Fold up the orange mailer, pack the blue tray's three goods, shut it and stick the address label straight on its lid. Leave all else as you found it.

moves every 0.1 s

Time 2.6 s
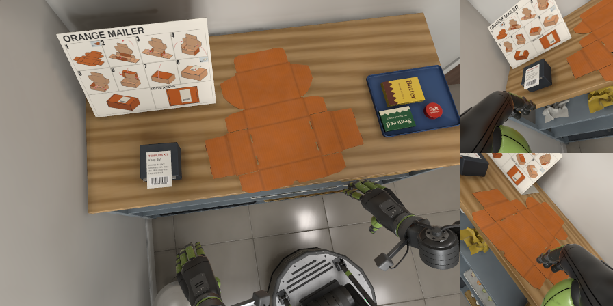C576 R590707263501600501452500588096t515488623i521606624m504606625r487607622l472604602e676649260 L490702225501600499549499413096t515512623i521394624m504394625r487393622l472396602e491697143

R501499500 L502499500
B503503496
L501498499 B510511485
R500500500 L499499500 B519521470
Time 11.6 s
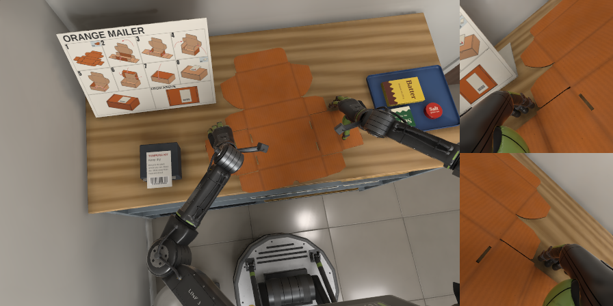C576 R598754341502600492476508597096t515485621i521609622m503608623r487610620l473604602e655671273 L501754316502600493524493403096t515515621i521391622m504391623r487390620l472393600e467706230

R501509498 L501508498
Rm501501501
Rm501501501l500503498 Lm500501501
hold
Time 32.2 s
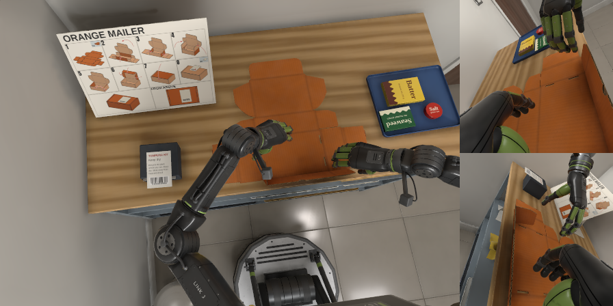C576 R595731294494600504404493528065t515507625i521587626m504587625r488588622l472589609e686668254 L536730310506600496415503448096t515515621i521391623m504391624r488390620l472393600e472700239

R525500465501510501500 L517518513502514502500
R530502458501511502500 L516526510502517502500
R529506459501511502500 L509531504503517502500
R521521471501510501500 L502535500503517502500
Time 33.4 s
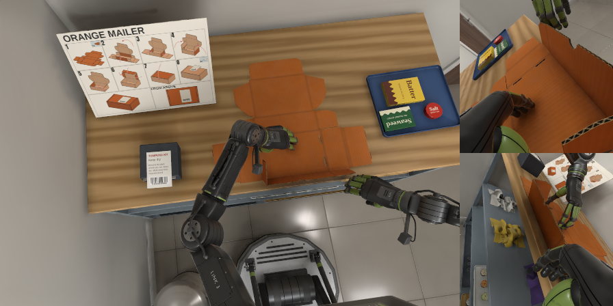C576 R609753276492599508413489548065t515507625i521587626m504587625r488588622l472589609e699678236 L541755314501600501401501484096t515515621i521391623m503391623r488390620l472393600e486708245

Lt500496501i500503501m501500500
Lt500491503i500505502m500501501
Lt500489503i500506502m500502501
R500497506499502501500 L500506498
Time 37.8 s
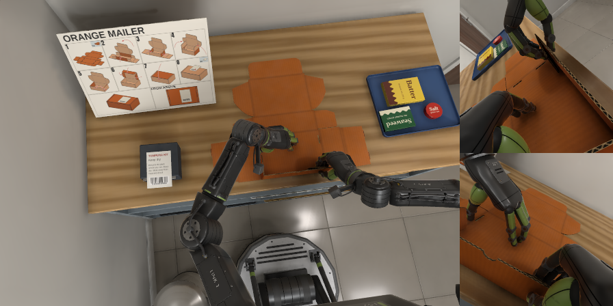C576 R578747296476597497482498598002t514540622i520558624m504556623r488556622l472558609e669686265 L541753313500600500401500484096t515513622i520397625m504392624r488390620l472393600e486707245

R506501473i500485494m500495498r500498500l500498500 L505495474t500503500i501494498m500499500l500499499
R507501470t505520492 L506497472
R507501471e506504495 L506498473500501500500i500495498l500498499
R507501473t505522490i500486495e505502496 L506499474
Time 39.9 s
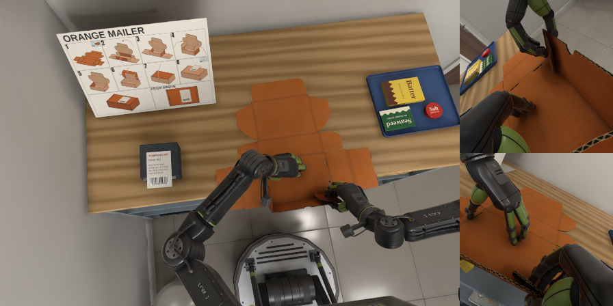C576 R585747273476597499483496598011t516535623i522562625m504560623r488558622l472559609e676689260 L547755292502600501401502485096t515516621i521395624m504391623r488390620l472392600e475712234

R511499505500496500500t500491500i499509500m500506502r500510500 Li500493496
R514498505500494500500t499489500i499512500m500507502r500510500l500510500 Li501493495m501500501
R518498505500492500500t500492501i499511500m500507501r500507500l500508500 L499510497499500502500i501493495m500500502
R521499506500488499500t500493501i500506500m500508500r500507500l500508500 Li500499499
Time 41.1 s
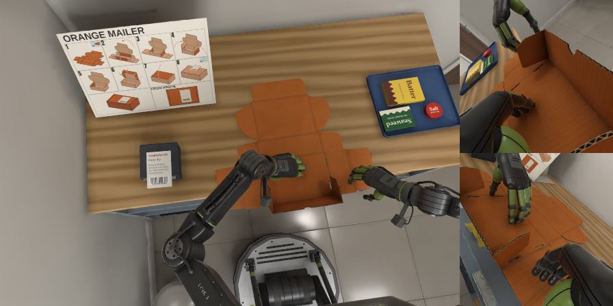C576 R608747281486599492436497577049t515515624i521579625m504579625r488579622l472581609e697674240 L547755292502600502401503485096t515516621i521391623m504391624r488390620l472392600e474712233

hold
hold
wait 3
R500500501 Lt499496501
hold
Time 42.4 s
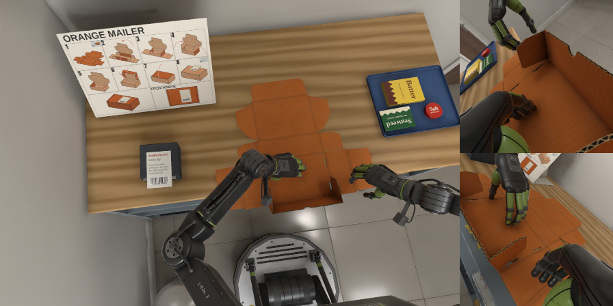C576 R608743282485599492435497576042t515519624i521575625m504575625r488576622l472577609e697673239 L547753292501600500401501485093t515507624i521401625m504398625r488399621l472403606e475712234

R499488514505489507500t500504500i500496500m500495500r500495500l501496500 L513485496i500507500m500505500
R499493517506488509500t500499500i500500501m500501500l500497500 L512489489503500501500t500498500m500505500r500505500
R498495520507488509500t500508499i500497500m500499500 L508494481506499500500t500494500m500505500r500504500
R498498520507489509500t500503500i500498500m500499500 L504498478506498500500t500489501i500506501m500503500
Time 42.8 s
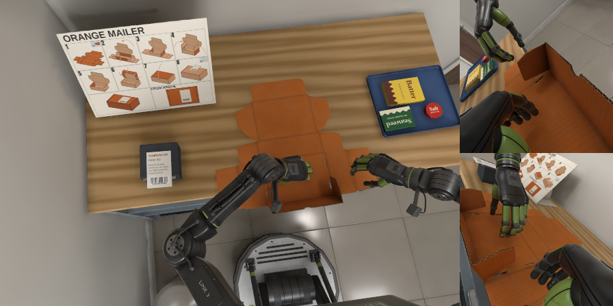C576 R607740290474597496424483563036t515522624i521573626m504573625r488571622l472573609e697672239 L552749288500600504401500484080t515502624i521407625m504406625r488406622l472406607e474711234

R498499520506489508500t501513497i500492498m500495499 L502498478506499500500t500496500i500500501m500501500
R499500520506489508500t500503500i500496500m500499500 L502499478506499500500i500499500
R498499520507488509500t500496501i500501500 L503499476506499500500
R498499521507487510500m500501501 L503499481505499500500
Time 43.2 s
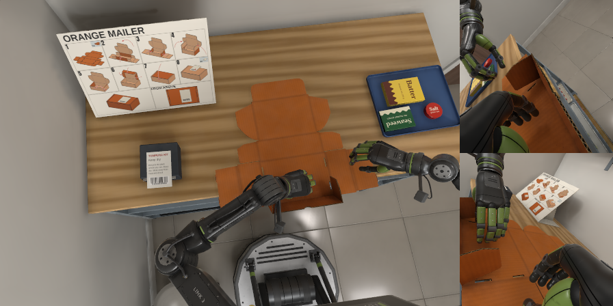C576 R606740300462593498418468547026t515528624i521568625m504570625r488571622l472573609e695680242 L554749279499599514402501482075t515498624i521408625m504407625r488407621l472406607e469713228

R498499522507487510500 Lt500501500
R498499522507487510500
R498499522507487509500e481528515
R498500522507487509500e477529516 L499504499
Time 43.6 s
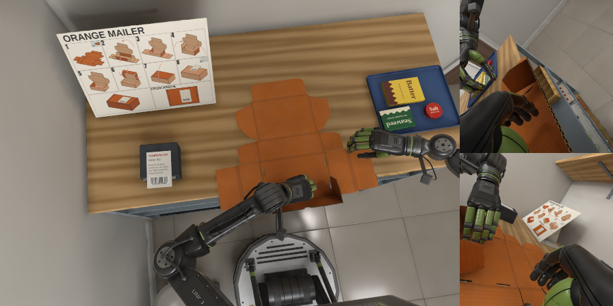C576 R604740310449586498417451526032t515523624i521570625m504571626r488571622l472573609e689692247 L554749277499599516402501482076t515499624i521408625m504407625r488407621l472406607e469713227

R498500521507487509500e473527519 L499513498
R498500522507487509500e467524522 L499514498504500500500
R498500522507488509500e461521525 L500508497509500501500
R498503519506488509500e456516525 L500504496512500502500
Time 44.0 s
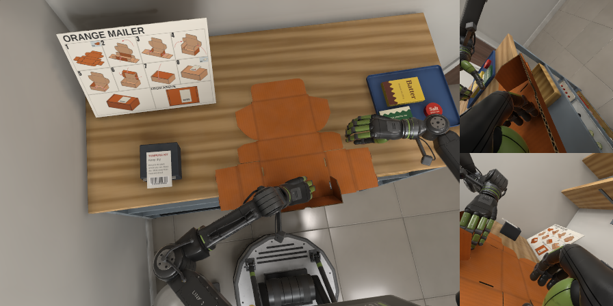C576 R603740320438578495422438505032t515523624i521570625m504571626r488571622l472573609e675703256 L554753277498598522402502482077t515499624i521408625m504407625r488407621l472406607e468715224

R499507516506489507500e453511526 L499505496512500502500
R498510512505491506500e452506524 L499505496511500501500t500499500
R498516505503495503500e460505517 L499505496512500501500
R496520500e471506509 L500504496512500501500
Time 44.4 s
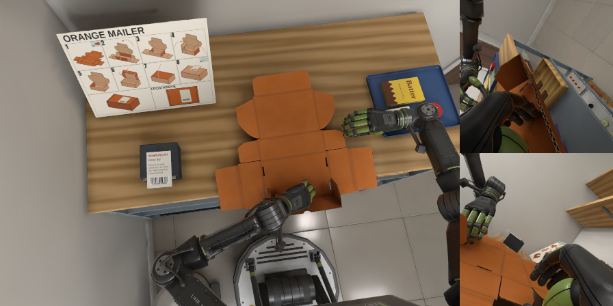C576 R602745325431572491429430490032t515523624i521570625m504571626r488571622l472573609e656707265 L554755276495592539402502482076t515499624i521408625m504407625r488407621l472406607e467718220

R491514497500500499500e485507503 L500503497508500501500
R486504497e494507499
R485498497
R486498498
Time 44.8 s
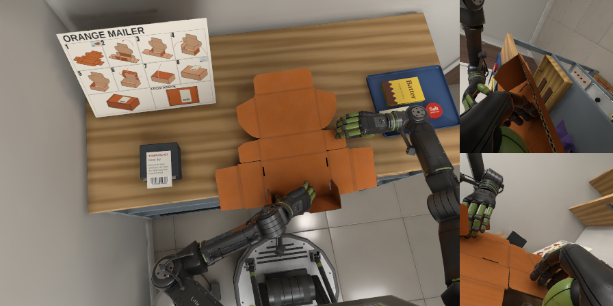C576 R597748324431572491429431490032t515523624i521570625m504571626r488571622l472573609e652710264 L554756276494589545402502483076t514499624i521408625m504407625r488407621l472406607e467720217

R492499498 Lt501499501
hold
hold
Lt502499500
hold
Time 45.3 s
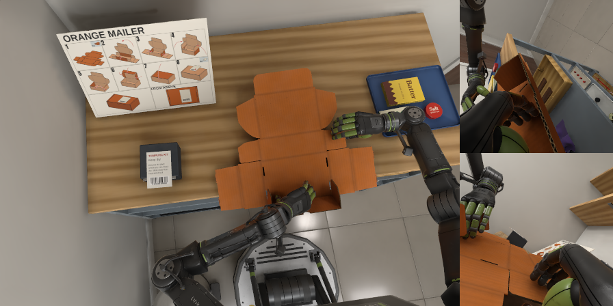C576 R595749324431572491428431490032t515523624i521570625m504571626r488571622l472573609e652711264 L554756276494589545402502483076t514499625i521408625m504407625r488407621l472406607e467720218

hold
R499498499
R499498498 Lt502499500
hold
Lt503499500
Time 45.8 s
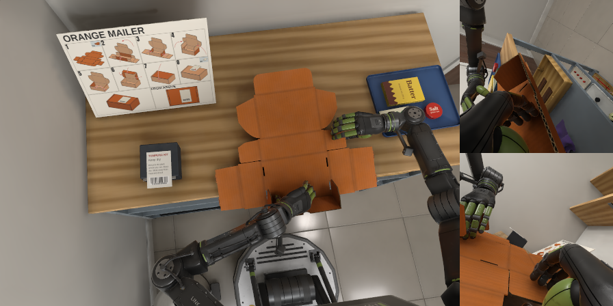C576 R595748324431572491428431490032t515523624i521570625m504571626r488571622l472573609e653711264 L554756276494589545402502483076t515499624i521408625m504407625r488407621l472406607e467720218

hold
hold
R499499499 L499499500496500499500
R498499499500500498500 L499498502490500498500
R496498499500500497500 L499496503487500498500
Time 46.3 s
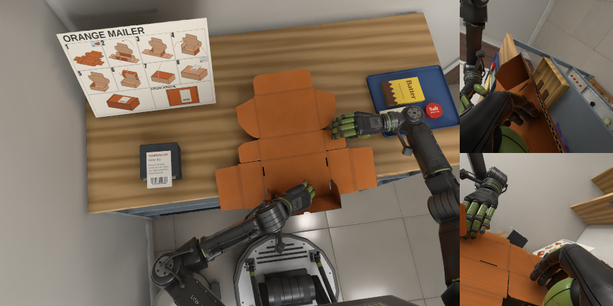C576 R594749324433574491427432491032t515523624i521570625m504571626r488571622l472573609e653711264 L554755276495593537402502482076t516498624i521408625m504407625r488407621l472406607e467718220

R496498500500500497500 L499496502487500498500
R497499500500500498500 L499493502487500497500
R496498499501500498500 L500489502486500497500
R496498499501500497500 L499490511487500498500t499500500
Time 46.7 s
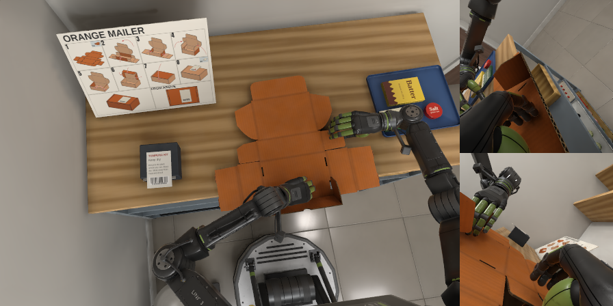C576 R593749324436576491425435490033t515523624i521570625m504571626r488571622l472573609e653710264 L554752277499599517402502482076t517498624i521408625m504407625r488407621l472406607e468714225

R497498499501500497500t500501500 L497494524489500499500t498501500
R497498499500500498500 L495497532490500500500
R496499499500500498500 L495499534490500500500
R497499499500500498500 L496501524493500500500
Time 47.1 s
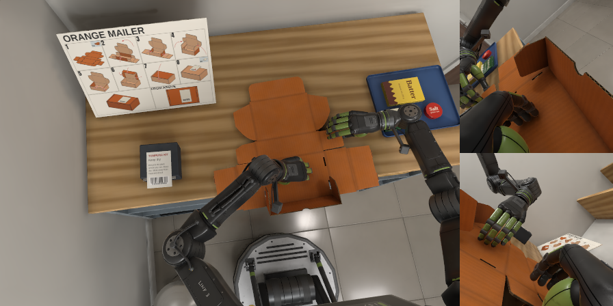C576 R591749325438578492422438490033t515523625i521570625m504571626r488571622l472573609e654710264 L552752290500600501402500482077t515499624i521408625m504407625r488407621l472406607e475711234

L498505509497500500500
L499507500m500501500
L499509498
L499507499
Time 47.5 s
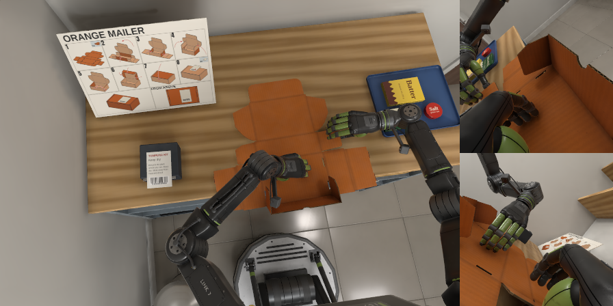C576 R592749324439579492422438490033t515523625i521570625m504571626r488571622l472573609e654710264 L552754291500600500402500482077t515500624i521408625m504408625r488407621l472406607e477712236

Rt500502499
hold
Lt499498500m500500501
hold
R496496499 L498507498
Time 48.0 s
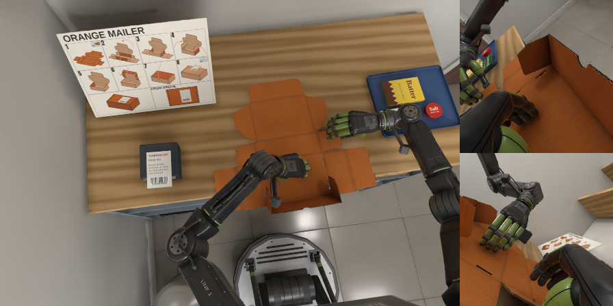C576 R591749324439579492422438490032t515523624i521570625m504571626r488571622l472573609e653710264 L552754291500600500402500482077t516500624i521408625m504408625r488407621l472406607e477712236

R492493499501499500500 L498508498t499497500
R489490499501499498500t500502500 L498509498
R486486498500501495500 Lm500500502
R484486497500502494500 Lt498496501
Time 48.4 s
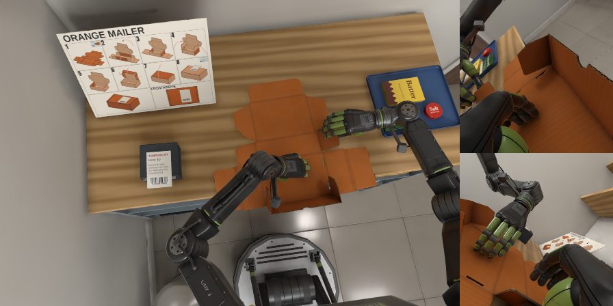C576 R587744324443582493419442490033t515523624i521570625m504571626r488571622l472573609e654709264 L552754291501600501402501482077t516500624i521408625m504408625r488407621l472406607e477712236

R483487496501502493500
R480489496501501492500t500502500 Lt498495501
R477492496501502492500e501490505 Lm499499501
R474497495501502492500
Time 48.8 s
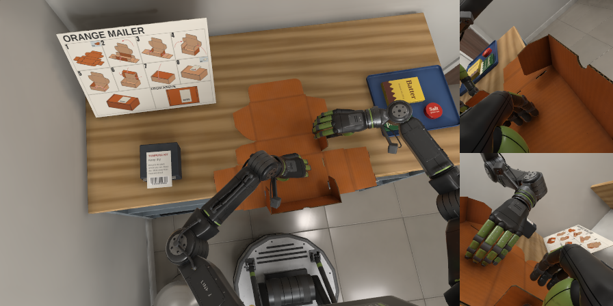C576 R578741323453588495412452491033t515523624i521570625m504571626r488571622l472573609e656706265 L552754291501600501402501482077t515500624i521408625m504408625r488407621l472406607e477712236

R474502495501503491500
R474507496500503491500 Lt498495500
R476511497500504491500t500502500
R479514497500504491500 Lt498494500m500499501
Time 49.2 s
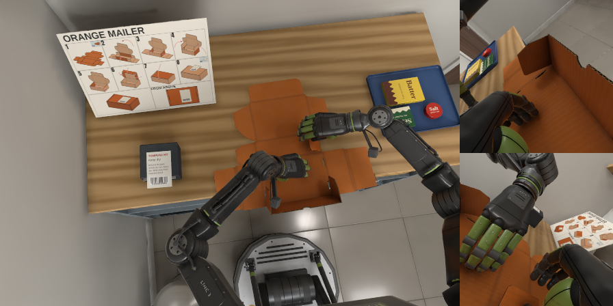C576 R568745321466594498406465496032t515524624i521570625m504571626r488571622l472573609e652704267 L552754291501600501402501482077t515500624i521408625m504408625r488407621l472406607e477712236

R484517497501503492500 Lt498494501
R488516498501503493500 L499509499
R493514499500503494500
R496509499
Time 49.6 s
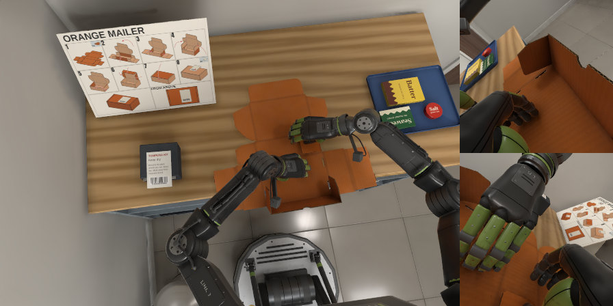C576 R563751321475597500403475499031t515524624i521570625m504571626r488571622l472573609e648704269 L552754291500600501402500482077t515499625i521408625m504407625r488407621l472406607e477712236

R499506499500500498500
R501501499500499501500
R505493500500498505500t501499501 Lt498494500
R512484501500497509500e512500496
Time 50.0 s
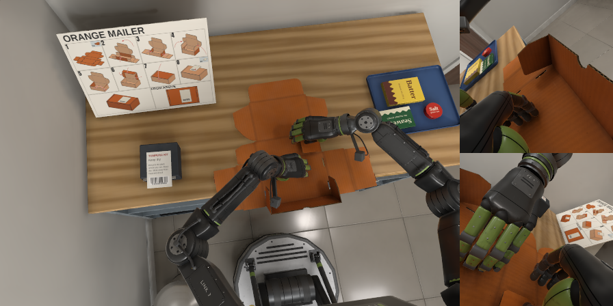C576 R564749321471596499404471497031t515525625i521570625m504571626r488571622l472573609e648704269 L552754291500600500402500482077t516499625i521408625m504407625r488407621l472406607e477712236

R520478501500496511500
R523479502500495511500t500499500 Lt497494500m499500501
R524486503499496510500
R521492503499497508500 Lt497493500
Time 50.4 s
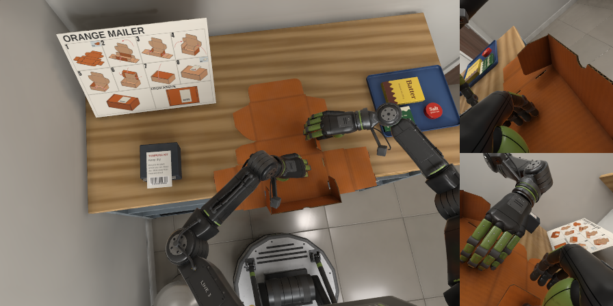C576 R574742322457590496410457492032t515523625i521570625m504571626r488571622l472573609e654704266 L552754291501600501402501482077t515499624i521408625m504407625r488407621l472406607e477712236

R516496502499498506500
R512498502500499504500
R511499501500499503500
R510500501499499503500
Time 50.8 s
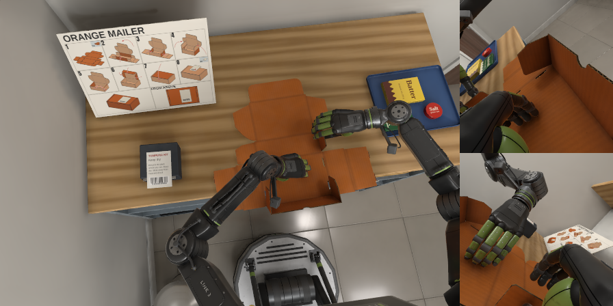C576 R579741323451587495413451491032t515523625i521570625m504571626r488571622l472573609e656706265 L552754291501600501402501482077t515499624i521408625m504407625r488407621l472406607e477712236

R508501501499499503500
R507501501500500502500 Lt497493501
R507501501500500502500
R506501501500499502500
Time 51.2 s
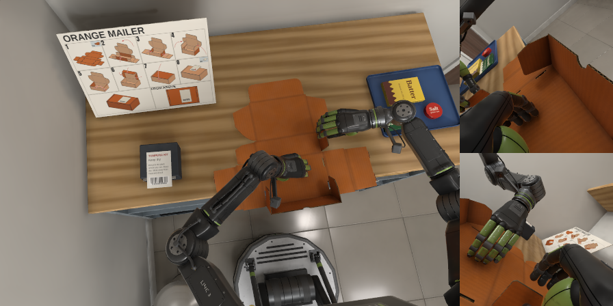C576 R582741323448585494415448490032t515523625i521570625m504571626r488571622l472573609e656707264 L552754291500600500402500482076t515499624i521408625m504407625r488407621l472406607e477712236

hold
R500500499500500500500
hold
R500499500r500501500 Li500502500m499501501r500501500l500502501
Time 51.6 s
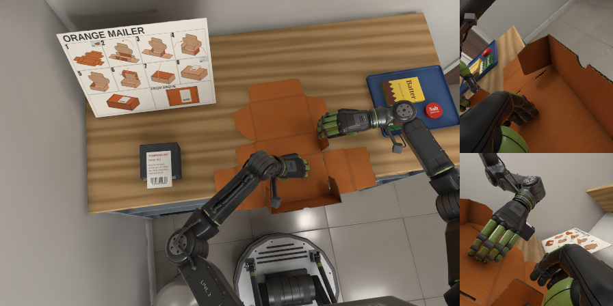C576 R582742323448585494416447490032t515523625i521570625m504571626r488571622l472573609e656707264 L552754291500600500402500482076t515499625i521408625m504408625r488407621l472406607e477712236

R498487496501500497500t500487500i500513501m500512500r500513500l500512500 L499499499500499500500t499487500i500513500m500512501r500512500l501511502
R495470488503500492500t500478499i500522500m500520500r500520500l501517499e520482500 L499483499t500488500m500512500l501510502
R492468475505500488500m500519500r500518500l501514499 L498468498502497496500t501491499i500511500m500512499r500511500e489489499
R488480458506500487500 L497460496505492490500t501498499m500506499l500504500e482491490
